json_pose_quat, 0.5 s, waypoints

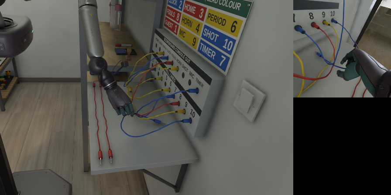R 532 -79 80, 40 14 -91, 32 -95 0, 12, tips 15 27 125, 15 67 125, 6 43 74, -10 41 66, -22 39 60. Base. Camera 350 -807 607, 28 81 -51, 96 -25 13
{"arm": {"position": [0.532, -0.079, 0.080], "rotation": [0.036, -0.964, -0.160, -0.211], "gripper": 0.012, "thumb": [0.015, 0.027, 0.125], "index": [0.015, 0.067, 0.125], "middle": [0.006, 0.043, 0.074], "ring": [-0.010, 0.041, 0.066], "little": [-0.022, 0.039, 0.060]}, "base": [0.000, 0.000, 0.000]}

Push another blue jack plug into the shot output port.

{"arm": {"position": [0.532, -0.079, 0.074], "gripper": 0.010, "thumb": [0.015, 0.031, 0.125], "index": [0.015, 0.064, 0.125], "ring": [-0.010, 0.041, 0.065], "little": [-0.021, 0.039, 0.059]}}
